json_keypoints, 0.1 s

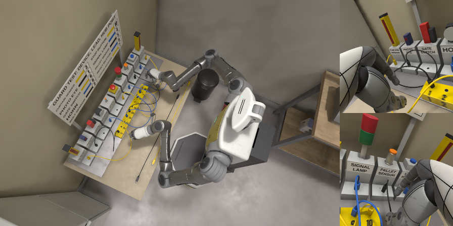R 648 -232 183, 25 14 -96, 88 -45 16, 22, tips 14 24 134, 16 78 135, 7 47 80, -11 43 71. L 567 175 183, 37 7 -93, -61 -74 -29, 13, tips 15 -30 135, 16 -71 135, 7 -47 80, -11 -44 71. Base. Camera 341 439 1580, 4 -34 -94, -91 -40 10
{"right": {"points": [618.5, -247.9, 298.5, 629.5, -222.4, 179.9, 666.2, -241.0, 186.7], "thumb": [14.3, 24.3, 134.0], "index": [16.5, 77.5, 135.3], "middle": [7.0, 46.8, 79.7], "ring": [-10.6, 43.2, 71.2]}, "left": {"points": [522.5, 166.7, 293.9, 556.7, 162.5, 177.8, 576.5, 186.7, 187.4], "thumb": [15.2, -30.2, 134.5], "index": [16.3, -71.4, 135.3], "middle": [6.7, -46.8, 80.1], "ring": [-10.6, -43.6, 71.3]}, "base": [0.0, 0.0, 0.000]}

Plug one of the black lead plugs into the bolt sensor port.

{"right": {"points": [580.8, -238.6, 300.1, 581.3, -234.7, 178.4, 619.5, -249.8, 185.2], "thumb": [14.4, 24.3, 134.0], "index": [16.4, 77.3, 135.3], "middle": [7.0, 46.9, 79.8], "ring": [-10.6, 43.2, 71.1]}, "left": {"points": [507.0, 200.5, 293.3, 527.0, 211.7, 174.3, 550.8, 232.1, 184.9], "thumb": [15.3, -30.2, 134.6], "index": [16.3, -71.6, 135.0], "middle": [6.6, -47.0, 80.5], "ring": [-10.6, -43.6, 71.4]}, "base": [0.0, -0.1, 0.000]}
